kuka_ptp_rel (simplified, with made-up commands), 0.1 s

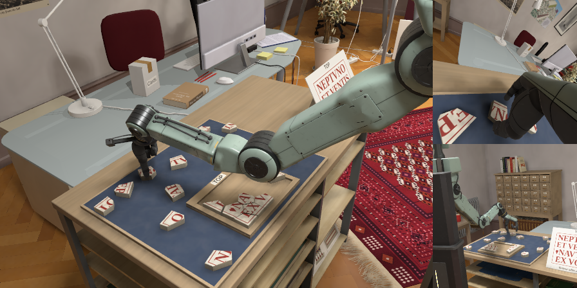R joints 9 41 60 -28 -78 51, 788 -194 57, 0 0 -100, 50 -86 0, 37, tips 19 18 148, 19 95 150, 8 52 90, -13 48 80. Torso joints 675. Base. Camera 239 681 777, 27 -79 -55, -96 -29 -5

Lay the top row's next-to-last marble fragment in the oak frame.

PTP_REL {A1 0.03, A2 -0.08, A3 -0.72, A4 -0.08, A5 0.72, A6 0.38}
GRIP(33.9)
SET_thumb({thumb_x -0.1, thumb_y 2.1, thumb_z 0.0})
SET_index({index_x 0.0, index_y -1.1, index_z 0.0})
